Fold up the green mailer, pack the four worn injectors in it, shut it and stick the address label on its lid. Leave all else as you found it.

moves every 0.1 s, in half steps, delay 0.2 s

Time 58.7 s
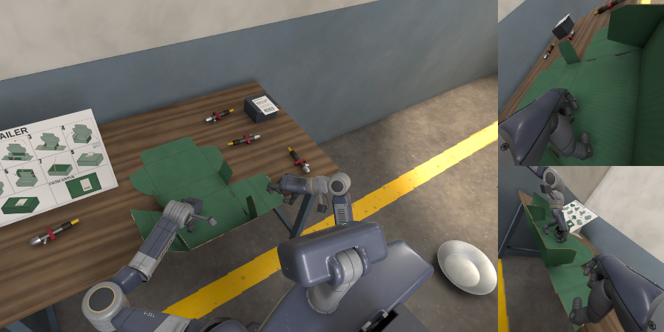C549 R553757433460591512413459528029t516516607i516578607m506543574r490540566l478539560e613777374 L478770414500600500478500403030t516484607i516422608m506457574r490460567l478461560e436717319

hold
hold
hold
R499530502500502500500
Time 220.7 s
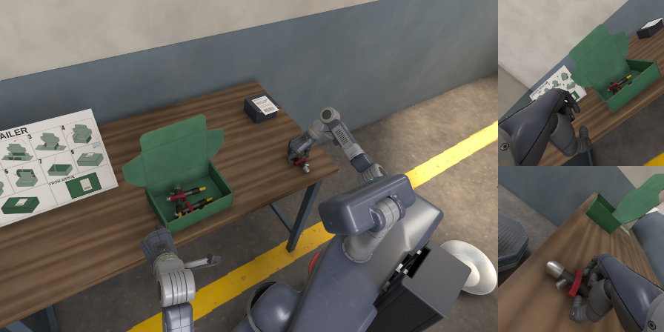C549 R577770493495600498412495453022t517521606i517572608m506544572r490540566l479539560e640738448 L464718359485594531541534416017t517475606i517431607m506456574r490460566l479461559e482729262

Rt500501500i501495500
Rt499496500i500495500
Ri500495500
Ri500495500
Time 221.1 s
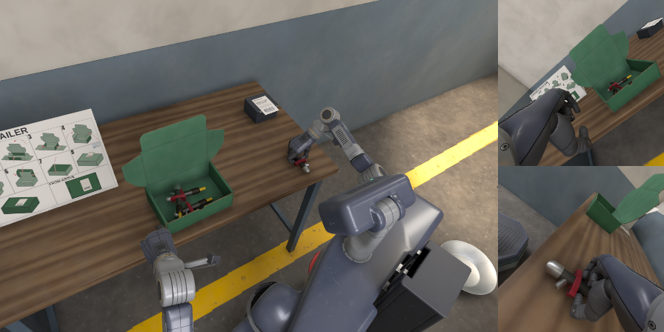C549 R577770493495600498412495453017t517523606i518567608m506544572r490540566l479539560e640738448 L464718359485594531541534416017t517475606i517431607m506456574r490460566l479461559e482729262

Ri501495500
Ri501494500
Ri501494500
Ri500497500
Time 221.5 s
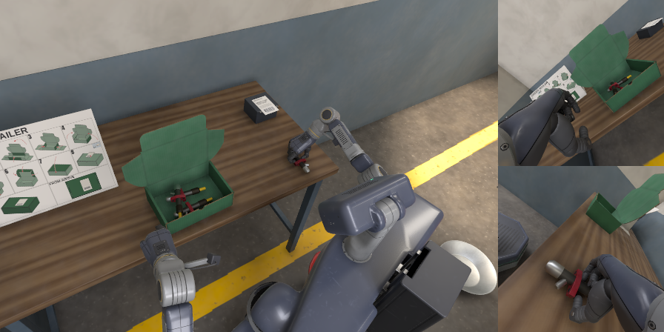C549 R577770493495600498412495453019t516519606i518561608m506544572r490540566l479539560e640738448 L464718359485594531541534416017t517475606i517431607m506456574r490460566l479461559e482729262

Rt501506499i501495497m500500501r500500499l500500499
Rt501513497i502489493m500500499r500500497l500500497
Rt502520494i504483488m500500497l501500497
Rt502518494i504483488r500500497
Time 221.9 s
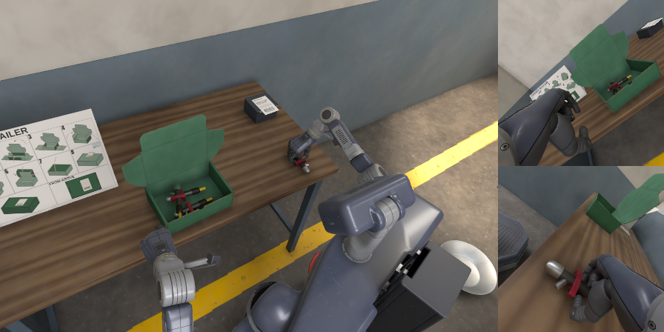C549 R577770493495600498412495453011t517524606i519557607m506544572r490540565l478539559e640738448 L464718359485594531541534416017t517475606i517431607m506456574r490460566l479461559e482729261

Rt502520492i504481488m500500497r500500497l501501498
R502498500i504480488m500500497l501501498
R502486500m500500497r500500497l500500498
R501474498i505478485m500500497r500500497l500500498
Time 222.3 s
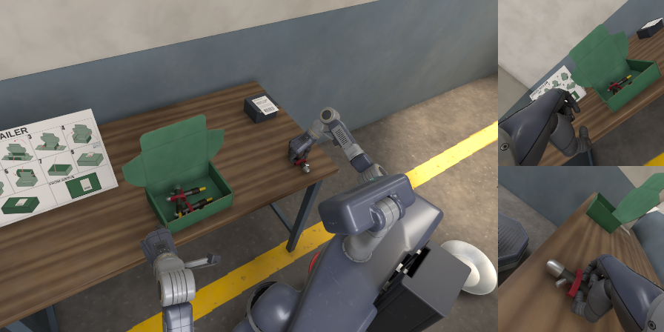C549 R577770494495600498412495453006t518529607i519557608m506544568r490540561l479540555e640738448 L464718359485594531541534416017t517475606i517431607m506456574r490460566l479461559e482729262

R500460498
R500448498t501516489i505477482m500500497r500501497l500501498e503472512
R500428498e503462514
R499416496e498458517
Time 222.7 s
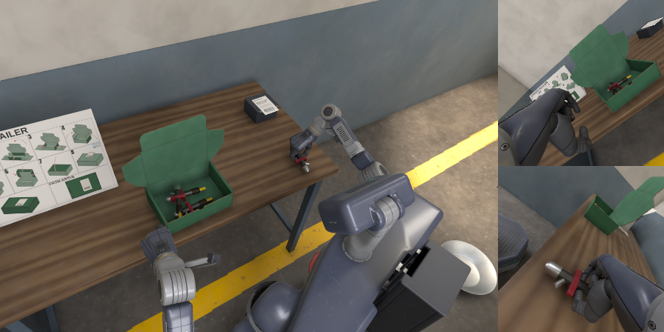C549 R577763494495600498412495453006t518530608i518558610m506544564r490540558l479540553e640735450 L464718360485594531541534416017t517475606i517431607m506456574r490460566l479461559e482729261

R491414488500502500500m500501499r499501499l500501499e496462516
R478418477e495468512
R455432460500506500500e490480511
R437450446498510500500r500502499e491492506
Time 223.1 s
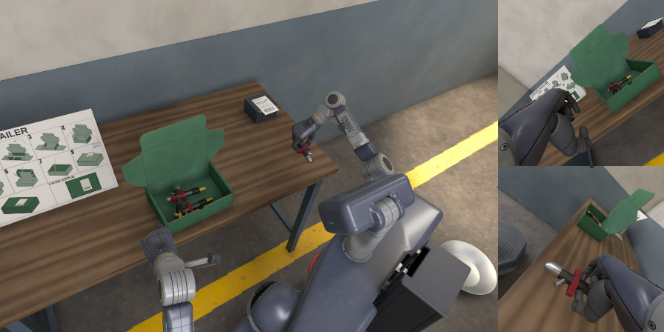C549 R575745491495600498411495454007t518530607i518558610m506545563r490541557l478541552e640727453 L464718360485594531541534416017t517475606i517431607m506456574r490460566l479461559e482729262

R428464438499510502500e489502505
R425474435499512502500e485504506
R423480433499512502500e479504507
R421482434500512502500e474500511
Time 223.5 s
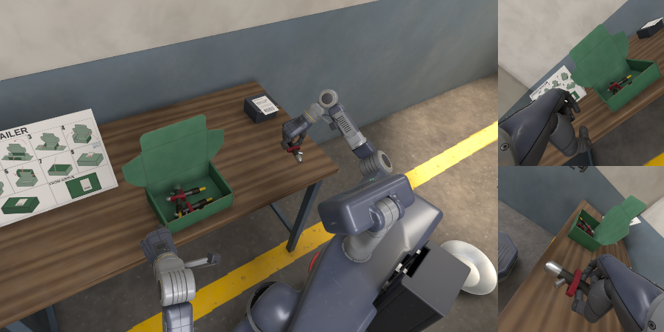C549 R559737479494600498408494461007t518530607i518558610m506545562r490543556l478542551e638726454 L464718359485594531541534416017t517475606i517431607m506456574r490460566l479461559e482729262

R419486436500512502500e467496515
R417488441498512500500e459494517
R414494446498512500500e451490519
R411498451499510502500e445490518
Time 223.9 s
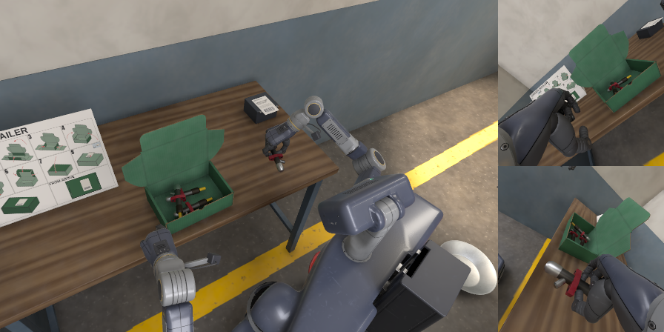C549 R541735465493600498405493470007t518530607i518558610m506545562r490543556l478542551e630726457 L464718359485594531541534416017t517475606i517431607m506456574r490460566l479461559e482729261

R410504455499510502500e442490517
R407506460499512502500e438488514
R408508462500512502500e431486512
R408508462500512502500e428486508
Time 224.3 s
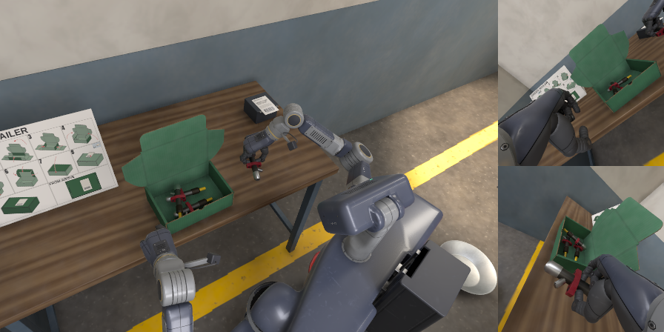C549 R520736455492600498403492478007t518530607i518558610m506545562r490543556l478542551e617723461 L464718359485594531541534416017t517475606i517431607m506456574r490460566l479461559e482729261

R406510462500512502500e422488504
R406510464500512502500e423488499
R408508464501512504500e420486494
R410508465499512504500e423488489
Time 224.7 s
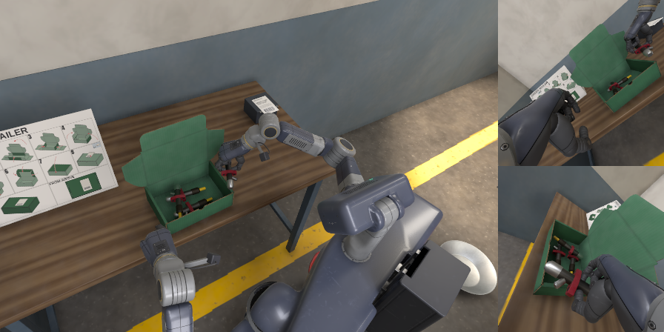C549 R499739446491600499401491486007t518530607i518558610m506545562r490543556l478542551e600720462 L464718359485594531541534416017t517475606i517431607m506456574r490460566l479461559e482729261

R420508469499510502500e428488486
R438504477500508502500
R468500488
Rt500515490i505476482l500500499
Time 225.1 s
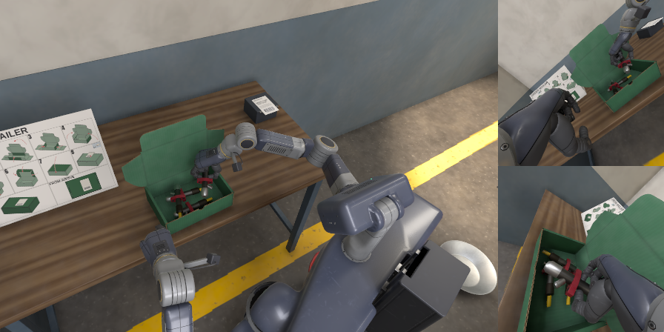C549 R481741439490599499401490493007t518530607i518558610m506545562r490543556l478542551e584717459 L463718359485594531541534416017t517475606i517431607m506456574r490460566l479461559e483729261

R503496503
hold
R502500501
R501520504
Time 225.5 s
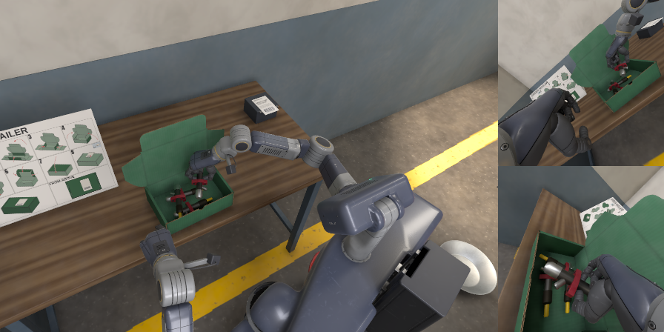C549 R479741439489599500401489494007t517530608i519558610m506545562r490543556l478542551e583717458 L464718359485594531541534416017t517475606i517431607m506456574r490460566l479461559e483729261

R498540507
R497554511
R497558511e503530495
R500548508e503522497
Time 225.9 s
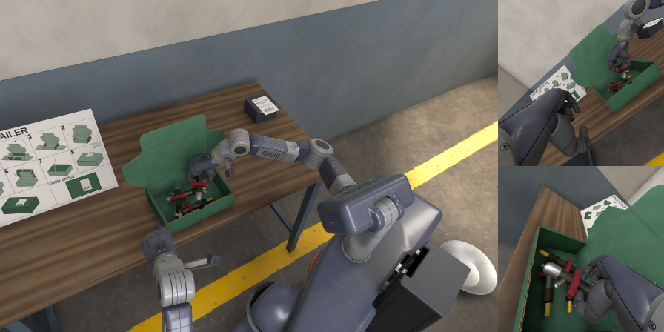C549 R478750440489599499401489494007t517530607i519558610m506545562r490543556l478542551e584722458 L464718359485594531541534416017t517475606i517431607m506456574r490460566l479461559e483729261

R501532504e503516497
R502524500e503514497
R504522499
R504522499
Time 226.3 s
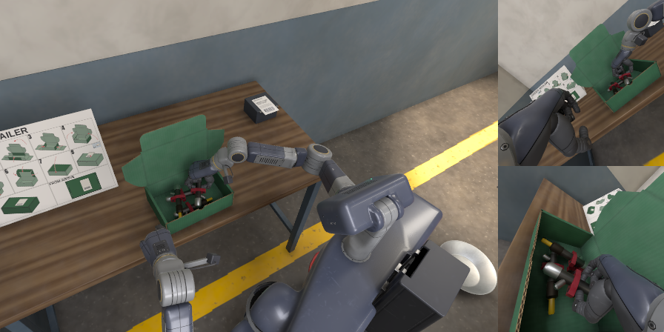C549 R478759442489599500401489494007t517530607i519558610m506545562r490543556l478542551e585726457 L464718359485594531541534416017t517475606i517431607m506456574r490460566l479461559e483729261

R502518500
R502510500
hold
hold
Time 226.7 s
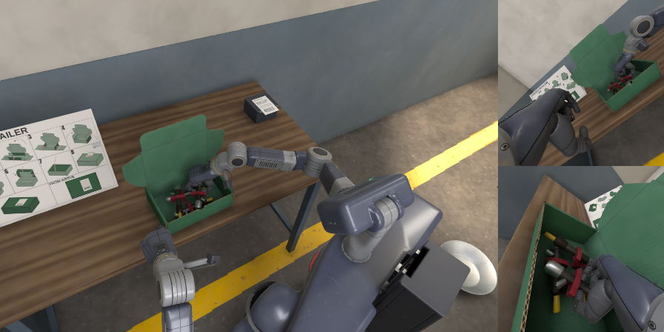C549 R478763442489599499401489494006t517530607i519558610m506545562r490543556l478542551e585729456 L464718359485594531541534416017t517475606i517431607m506456574r490460566l479461559e483729261

hold
R502502500t500508496i502486492
Rt500500501i500499500
Rt500498500i499501500
Rt500497499i496502499
Rt500495501i498502499
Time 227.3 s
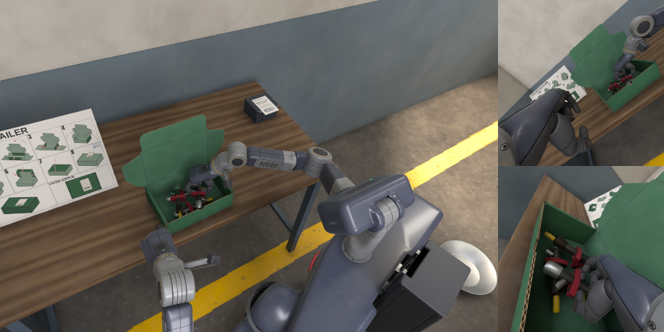C549 R478763442489599499401489494008t517530608i521560611m506545562r490543556l478542551e585729456 L464718359485594531541534416017t517475606i517431607m506456574r490460566l479461559e482729261

Rt499493499i498510498m500499503r500499502l500499501
Rt499490499i498511499m500499506r500496504l501498505
Rt500495498i499508498m500500507r500499505l501499504
Rt501500499m500500506r500499503l501498504
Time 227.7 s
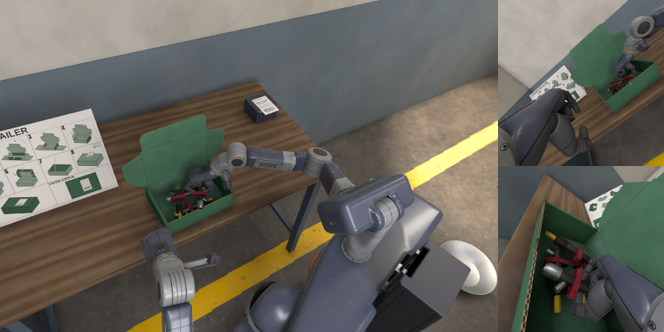C549 R478764442489599499401489494017t516523608i518566609m506544564r490543557l478541551e585729456 L464718359485594531541534416017t517475606i517431607m506456574r490460566l479461559e482729261

Rt501504500i500500499m500500506r500501504l500499504
Rm500499505l500499504
Rm500499505r500501503l500501503
Rm500500504r500500502l501500502
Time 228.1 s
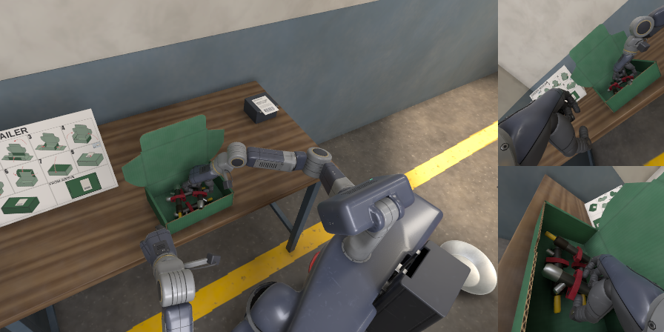C549 R478764442489599499401489494021t517522606i517571608m506544571r490541562l478539557e585729456 L464718359485594531541534416017t517475606i517431607m506456574r490460566l479461559e482729261

R502502501m500500504
R502502501m500501504r500499501
R502502501r500499501
R504488499
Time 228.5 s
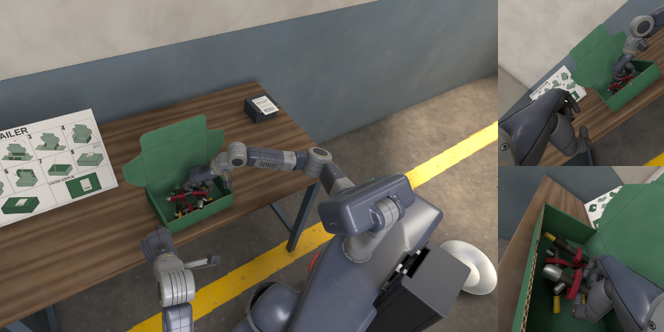C549 R478763442489599500401489494019t517523607i517571607m506543574r490541565l479539559e585729456 L464718359485594531541534416017t517475606i517431607m506456574r490460566l479461559e482729261

R505464497
R508438492m500500499r500500501
R509418487m500500498e492452508
R510416489
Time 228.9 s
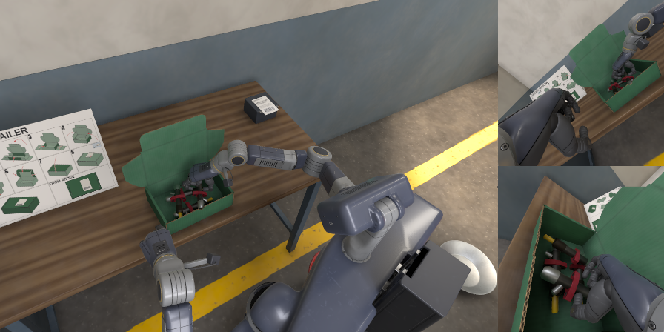C549 R478758441489599500401489494019t517523606i517571607m506544577r490540566l479539560e584726457 L463718359485594531541534416017t517475606i517431607m506456574r490460566l479461559e482729261

R508428492
R505452495
R503480497
hold
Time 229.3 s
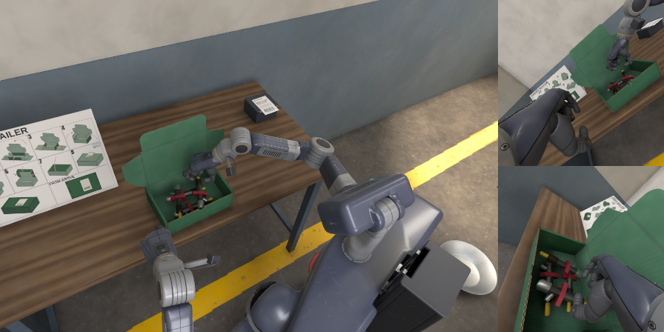C549 R479741439489599500401489494019t517523606i517571607m506544575r490540566l479539560e583717458 L464718359485594531541534416017t517475606i517431607m506456574r490460566l479461559e483729261

hold
R502498500
R502498500 Lt500501501i500499502
Lt501506509i499492511m499500511r500500503l500500501
Lt502519517i500478518m498491532r499499525l502504512
Lt499530516i502471514m498463547r497475550l499490538
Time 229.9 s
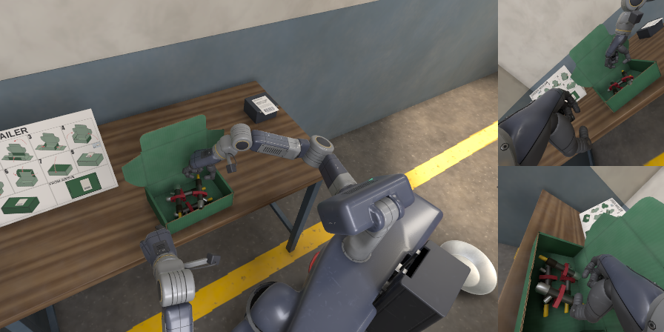C549 R479740439489599499401489494019t517523606i517571607m506544575r490540566l479539560e583717458 L464718359485594531541534416017t517475607i517430609m506456575r490460566l479461559e483729261

Lt498530508i504476506m498440538r496442551l494459547
Lt498518501i504488500m499447519r498440531l491438531
Lt498509498i503493499r500456507l494447508
Lm501490499r501484498l498470494
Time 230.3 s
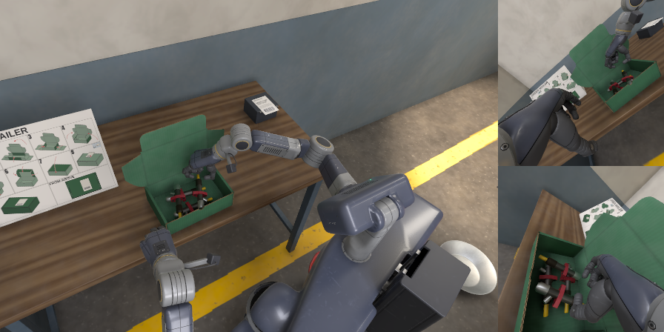C549 R479740439489599499401489494019t517523606i517571607m506544575r490540566l479539560e583717458 L464718359485594531541534416086t517507624i519399625m503413625r487424622l476441606e483729261

Lr500492498l500488495
Ll500495497
Lr500497500
hold
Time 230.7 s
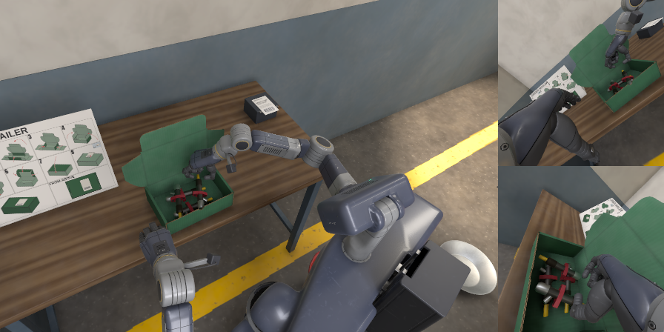C549 R479740439489599499401489494019t517523606i517571607m506544575r490540566l479539560e583717458 L464718359485594531541534416096t515512623i521396625m504394625r487395622l472398604e483729261

Ri500500501
Rt501497506i499505508m500500506r500499502
Rt501486515i500517516m499506525r500497515l501498508
Rt500474517i501528515m498531545r497516544l500504531
Rt500470511i501527508m499556543r496551553l496531547
Rt500478502i502515501m501556525r496566538l493562535
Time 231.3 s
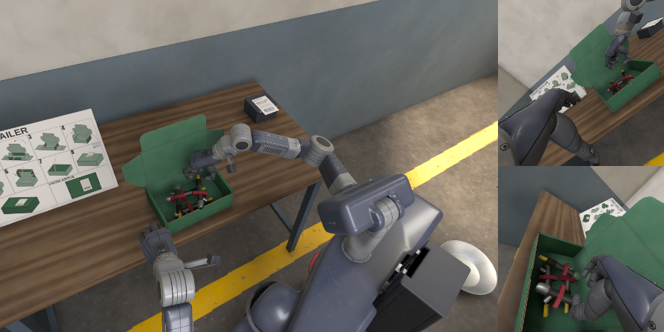C549 R479740439489599499401489494034t518515617i516583621m504545591r490537575l480537564e583717458 L464718359485594531541534416096t515512623i521396625m504394625r487393622l472398604e483729261

Rt498490499i502505500m499535506r500546513l494558513
Rt498495499i502501500m499514499r501521499l496535497
Ri502500500m499505500r501510498l499512496
Rt499499500m499503500r500507499
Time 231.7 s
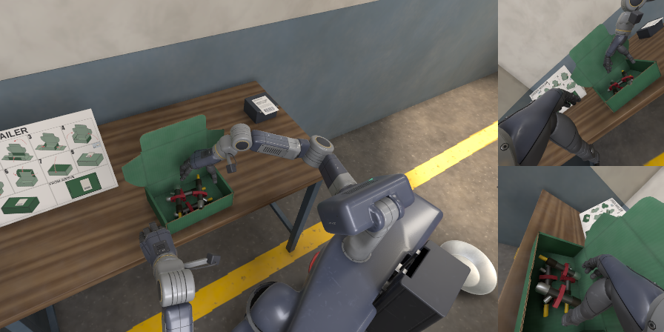C549 R479740439489599499401489494096t517489623i520606624m505602625r487599623l473595606e583717458 L464718359485594531541534416096t515512623i521396625m504394625r487393622l472398604e483729261

Rl499504498
hold
hold
hold
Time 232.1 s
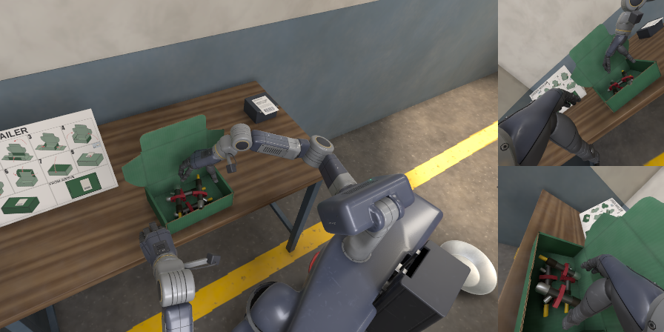C549 R479740439489599499401489494096t515488623i521603625m504606625r487607622l472604602e583717458 L464718359485594531541534416096t515512623i521396625m504394625r487393622l472398604e483729261

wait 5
R501480498500508506500t500506501i500496500m500495500r500495500l501496502 L491492523505502497500t500490502i500505501m500505500r500505500l500505503
R499460494500516515500t500512501i500489500m500488500r500488500l501491505 L479484547509504496500t500483502i500512501m500512500r500512500l500511505
R496448493502520522500t500514501m500488500e512484505 L469480566513506495500t500484501m500512500l500511505
R496440491502524524500t500511501i500494499m500488500r500489500l500494503e514478507 L464476575516506492500t500489500i500507499m500512500r500511500l500505502
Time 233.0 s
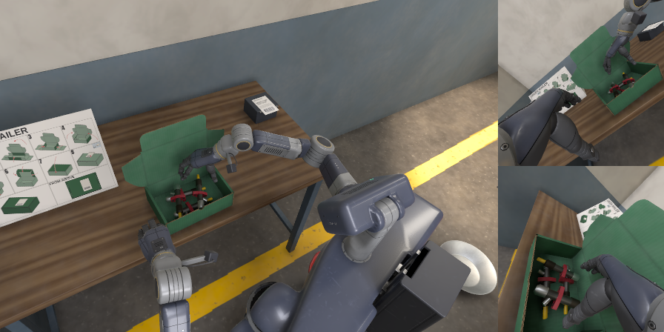C549 R479736438484599500401484500092t515492624i521597627m504601625r487601622l472601604e584716459 L461716364488593534541536416089t515504625i521402627m504399625r487398622l472404607e479728265

R498436490501526527500m500495500r500496500l500492503 L463476580516506492500t500497499i500506499m500505500r500510500l500502501
R497436488501524527500i500496500m500495500r500496500l500497501 L461476582516506492500t500498500i500503500m500505500r500504500e462494561
R495436489501524527500t500502498m500496500r500496500l500497501 L461474582518506491500i500504500m500504500r500504500e468496560
R495436489501526527500t500499499l500498501 L461474580518506491500t500495500i500499500m500501500e471500563
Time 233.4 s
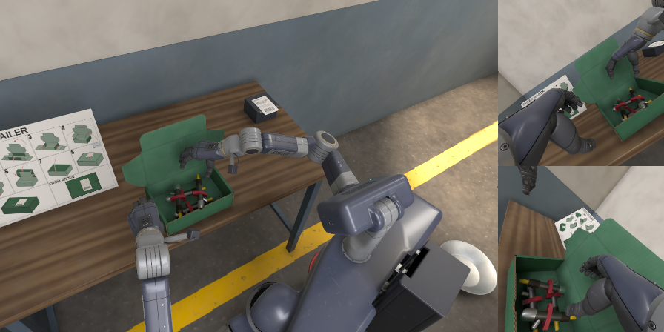C549 R477722436466594506408465518072t515504625i521591626m504591625r487592622l472591608e586712460 L452711383496589545539543419068t515494624i521412626m504410625r487411622l472410609e470727278

R495438489500526525500t500502500i500498500r500497500 L461476580518506491500t500499500i500502500m500502500e474500567
R495438487500524525500t500502500i500498500m500499500 L461474580518506491500t500496500
R495438487503526526500t500508500i500495500m500497500 L463476580517506494500t500502500
R495438489503526526500t500501500i500499500m500499500 L464476577517506494500
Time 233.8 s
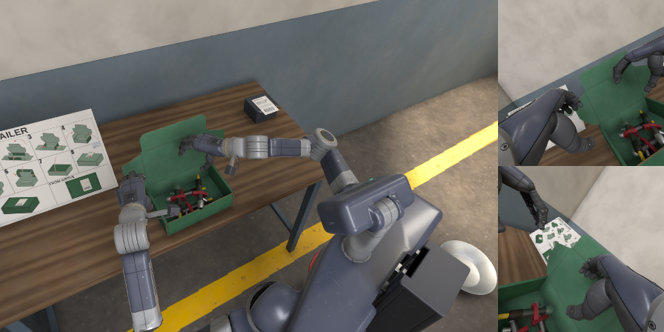C549 R474708434450585515422448534066t515506625i521587626m504587625r487588622l472589609e582708459 L443705401506582557539551423063t515491624i521413626m505413625r487412622l472411609e464726293

R495438489501524527500i500501500e465480484 L468478568517504494500
R495440489500524525500m500501500e464474482 L475482554513502495500
R497448488501522520500m500501500 L489490528507502496500
R498458490501518518500 L500496506
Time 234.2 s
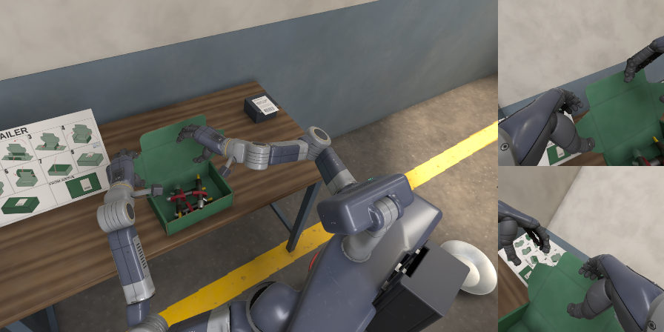C549 R472694432438574526442434547064t515507625i521586626m504586625r487588622l472589609e575704455 L436701417512575565539557427064t515493624i521414626m505413625r487412622l472411609e461726307

R499474494501510510500
hold
hold
L502498501
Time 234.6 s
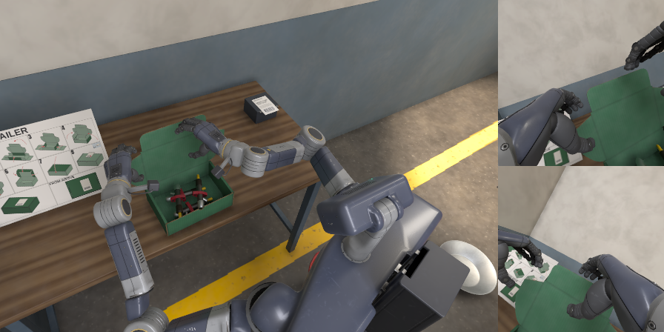C549 R471688431434568532451429551065t515507625i521586626m504587625r487588622l472589609e570701453 L436701418513574566539557428065t515493624i521414626m505413625r487412622l472411609e461726308

hold
hold
R504500499
R506500500 L504496501
hold
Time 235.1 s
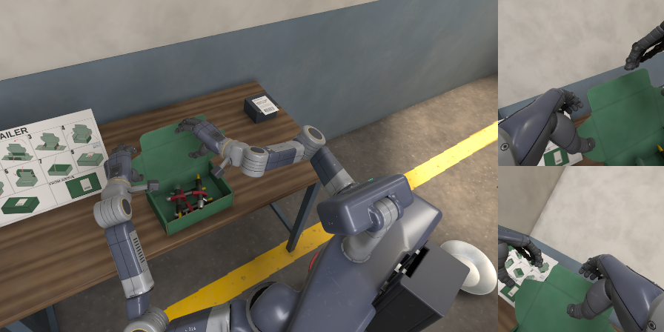C549 R471688431435569532451429551065t515507625i521586626m504587625r487588622l472589609e571701453 L436701418513574566539557428065t515493624i521414626m505413625r487412622l472411609e461726308

hold
hold
R483502513 L501504518
R460504529e491506496 L500510541e497490530
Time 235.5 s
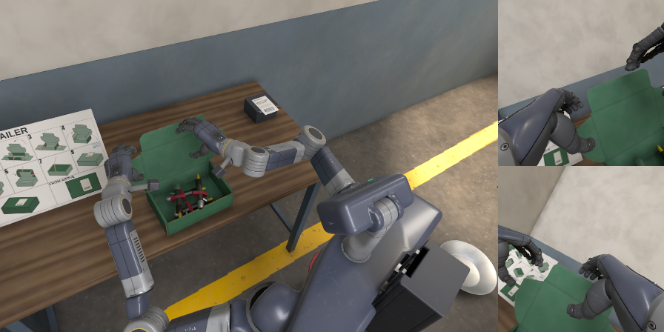C549 R472688432435569532451429551065t515507625i521586626m504587625r487588622l472589609e571702453 L436700418513574566539557428065t515493624i521414626m505413625r487412622l472411609e461726308

R443508544e486508493 L501514560
R436508549e481506489 L499514566500498502500
R439514545e481512489 L497514561
R451518533e481514489 L498508548
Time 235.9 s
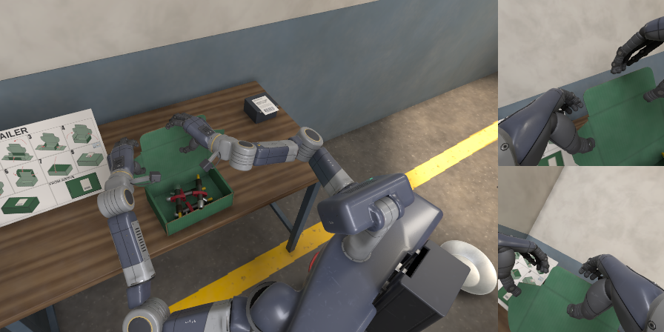C549 R460690440435569532451430552065t515507625i521586626m504587625r487588622l472589609e568703451 L435703430513574566539557428065t515493624i521414626m505413625r487412622l472411609e461724317

R471528514e493518496 L497504536
R491536496e496526499 L495504528
R508524483500500502500e500520500 L496500517
R518508475e502506501
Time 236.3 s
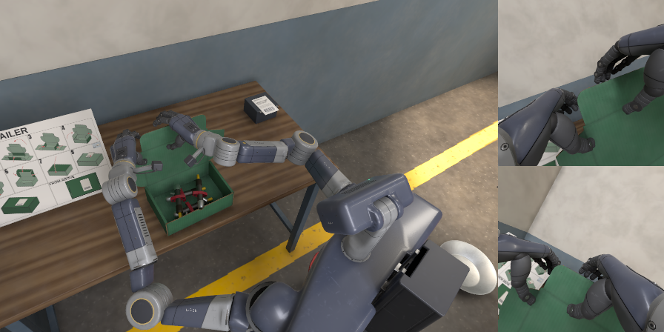C549 R452696444435569532451430551065t515507625i521586626m504587625r487588622l472589609e565706450 L433705439512574566539557428065t515493624i521414626m505413625r487412622l472411609e461722324

R520504474
R516506475
R517512477
R517516477l500499500
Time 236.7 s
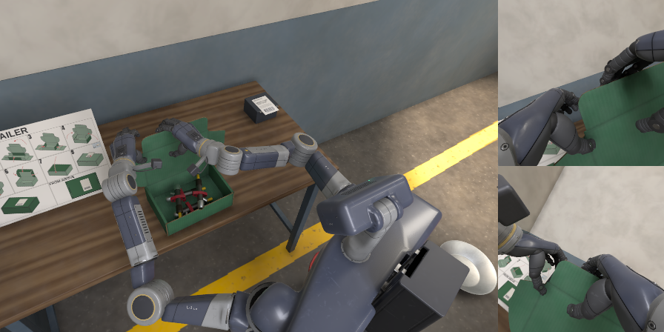C549 R455698439434568532451429551065t515507625i521587625m504587625r487588622l472590609e565708450 L433705440512574566539558428067t515496624i521414626m505413625r487413622l472411609e461722325

R518522475 Lt499495500
R520530472 Lt499494500
R520538472i501498500l499497501e502516501 Lt498492500
R516548475l498497501e505520503 Lt498492500
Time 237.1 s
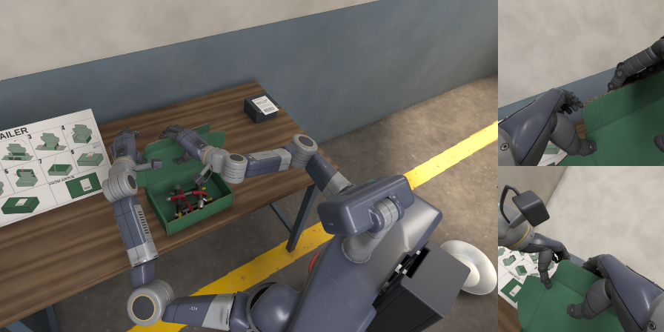C549 R459701433434568533451428550065t515507625i521588625m504587625r487588622l474591608e565710450 L433705440512574566539558428069t516497624i521414626m505413625r487413622l472411609e461722325

R513556480e504532501 Lt499492500
R511562485i500496500l497500499e504538499
R503566495m500497500l499504499e506536500 Lt499492501
R499558502m500496500r500497500e506528500 L501500498
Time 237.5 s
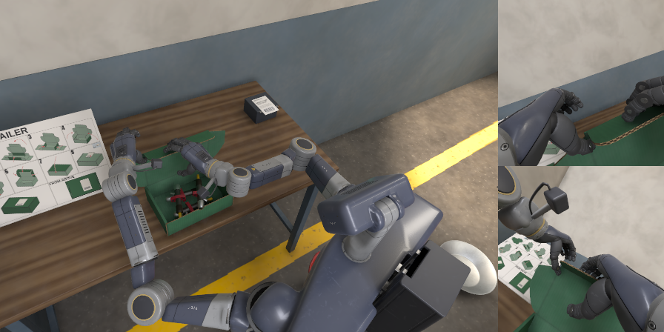C549 R462711429434567533452428550067t515507625i522588625m504590625r487590622l473585610e566715450 L433705440512574566539558428066t515495624i521414626m505413625r487412622l472411609e461722325

R502512500i499500500m500493500r500495500 L495502487
R510464499i499501500r500492500l500501500 L487506472
R522436513m500495500r500493500 L481512457503500503500t500499500
R535434530502498500500i500501500r500498500e533468523 L478514454506500507500t501504499
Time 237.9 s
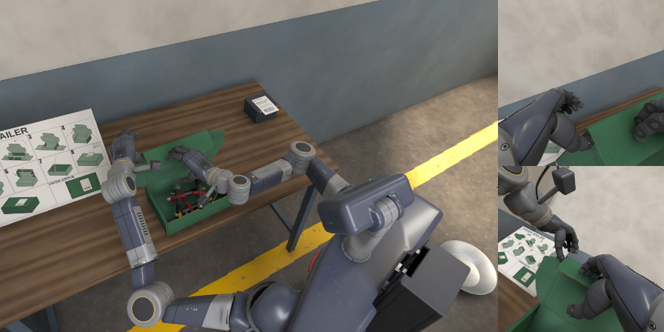C549 R463713429434568532452429551065t515507625i521586625m504587625r488587621l472590609e567716450 L431706437512574566539558428060t514488625i521414626m505413625r487413622l472411609e461723323

R560452547507498502500r500501500e565478537 L481514468509500512500t501505499
R580474556511498503500m500501500e587500540 L485514481513500517500
R587488564514498505500m500502500r500502500e608514540 L487514489515502519500
R583496567516496504500e615520530 L487514489515502519500t500501500
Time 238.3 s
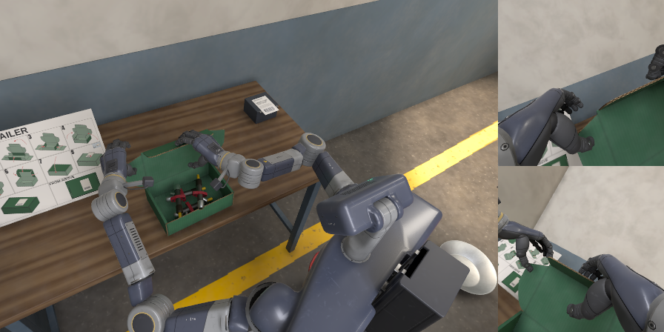C549 R475703438433566535452426547064t515507625i521586625m504584625r488586621l472589609e580712457 L426710430505570571534566433064t515492624i521414626m505413625r487412622l472411609e463731317

R572508572516496504500m500502500e614530518 L485514489515500519500
R561520575514498507500e609540507 L485512489515500519500
R547532579512498507500e594550494 L485514489515500517500
R537536579512498507500e583554487 L485512489515500517500
